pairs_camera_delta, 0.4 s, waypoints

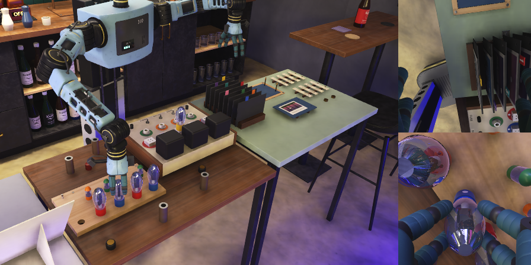R -267 183 1276, -6 84 54, -18 -54 82, 24, tips 19 -19 131, 19 21 131, -19 20 131, -19 -20 131. L 152 -400 1841, -7 84 54, 54 49 -69, 112, tips 19 66 131, 19 -66 131, -19 -66 131, -19 66 131. Base. Camera 952, 7 -84 -54

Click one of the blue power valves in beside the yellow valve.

R: position x=+1 y=-8 z=-6 grip=-21 thumb thumb_x=+0 thumb_y=+40 thumb_z=-29 index index_x=+0 index_y=-53 index_z=-49 middle middle_x=+0 middle_y=-53 middle_z=-51 ring ring_x=+0 ring_y=+52 ring_z=-49 | L: position x=+0 y=+0 z=+0 | base forward=+0 left=+0 turn_left=+0.0
